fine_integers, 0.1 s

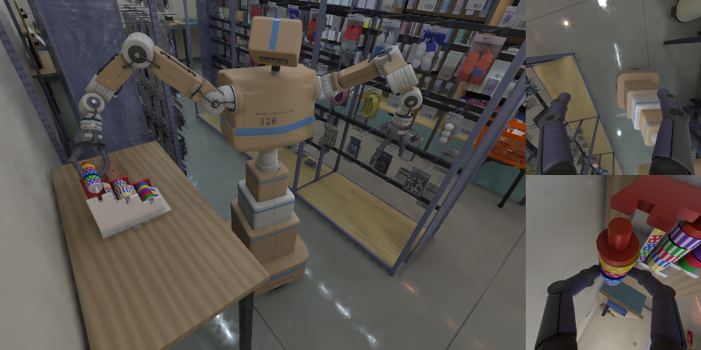R 142 -740 218, 63 -21 -75, -28 84 -47, 36, tips 0 -26 146, 0 27 146. L 453 280 235, 0 0 -100, 0 -100 0, 126, tips 0 75 146, 0 -74 147. Base. Camera 1016 -545 772, -71 37 -60, 42 90 5
14175,-74000,21780,-5682,24112,-4950,3629,0,-2567,14560,0,2721,14647,45326,27989,23466,-31400,7,27,12610,0,7455,14602,0,-7404,14656,0,0,0

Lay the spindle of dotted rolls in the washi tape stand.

14166,-73972,21503,-5683,24120,-4935,2144,0,-954,14058,0,218,13828,45316,27961,23468,-31405,5,38,12610,0,7455,14602,0,-7404,14656,-15,-7,0
